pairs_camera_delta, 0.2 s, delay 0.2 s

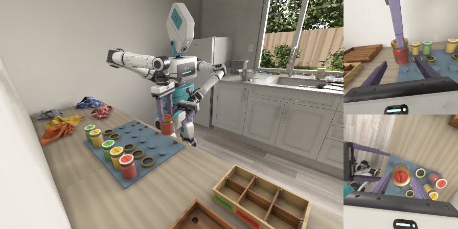R -30 8 799, 6 91 42, -54 38 -75, 67. L 20 35 868, -57 59 -57, -79 -21 58, 100. Base. Camera 1419, -7 -91 -42

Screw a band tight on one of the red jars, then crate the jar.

R: position x=+47 y=-25 z=+44 rotation rx=-3.4 ry=-40.7 rz=-19.0 grip=-6 | L: position x=-1 y=-1 z=+0 rotation rx=+0.0 ry=+0.1 rz=+0.0 | base forward=+0 left=+0 turn_left=+0.0
